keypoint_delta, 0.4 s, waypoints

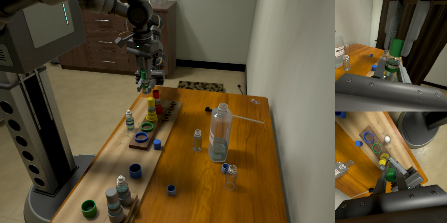R -90 378 829, 0 100 0, -78 0 62, 25. L -92 430 812, -15 0 -99, -99 0 15, 29. Base. Camera 590, -1 55 84, 100 2 0

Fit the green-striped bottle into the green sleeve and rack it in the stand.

R500499500480501504518501497 L499500500512501497492501501 B500500500
